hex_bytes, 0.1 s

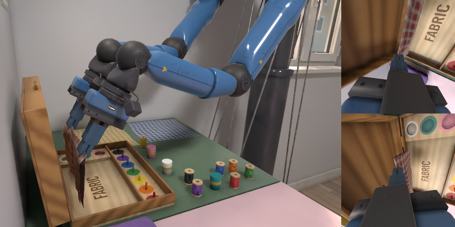R -262 244 682, -44 87 -23, 76 49 41, 2. L -175 243 518, -44 87 -23, 77 50 41, 2. Base. Camera 410, 1 29 96, 100 -5 0

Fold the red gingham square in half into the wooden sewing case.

7FE7E5853800800800FFF8007E9851800800800F4D800800800
